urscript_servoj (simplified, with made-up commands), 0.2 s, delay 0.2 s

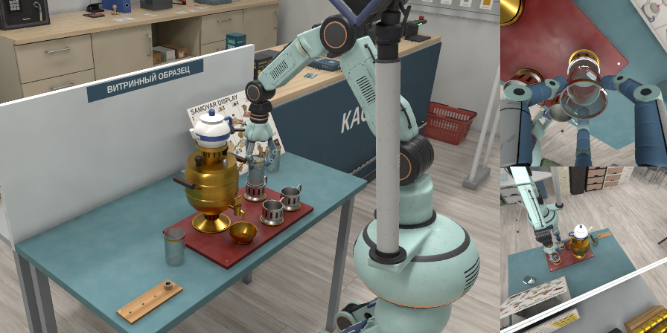R joints -1 22 105 0 44 79, 463 12 137, 1 1 -100, 20 -98 -1, 52, tips 0 -34 147, 30 17 146, -29 16 146. Torso joints 239. Base. Camera -483 1224 879, 56 -70 -44, -77 -64 3
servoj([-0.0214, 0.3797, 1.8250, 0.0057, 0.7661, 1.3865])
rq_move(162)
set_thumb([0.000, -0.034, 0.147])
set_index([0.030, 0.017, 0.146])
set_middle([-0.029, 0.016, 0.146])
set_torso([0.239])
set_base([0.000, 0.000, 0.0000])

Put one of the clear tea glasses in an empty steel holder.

servoj([-0.0212, 0.4205, 1.8372, 0.0063, 0.7121, 1.3849])
rq_move(188)
set_thumb([0.000, -0.020, 0.143])
set_index([0.014, 0.006, 0.140])
set_middle([-0.013, 0.006, 0.140])
